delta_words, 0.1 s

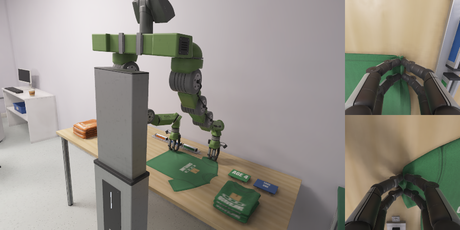R 343 717 1350, 0 100 0, -61 0 -79, 0, tips 18 -4 148, 18 11 147, -18 9 147, -18 -6 147. L 58 716 1463, 1 100 1, 61 -1 79, 0, tips 19 3 147, 18 -11 147, -18 -9 147, -18 5 148. Base. Camera 733, 2 29 96, 100 -6 0

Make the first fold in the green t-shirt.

R left 2 up 4 near 1 tipaway 0t500529481i500462476m500464477r500537474 L left 1 down 1 near 3 tipaway 0t500472482i500538476m500537476r500461472 B500500500
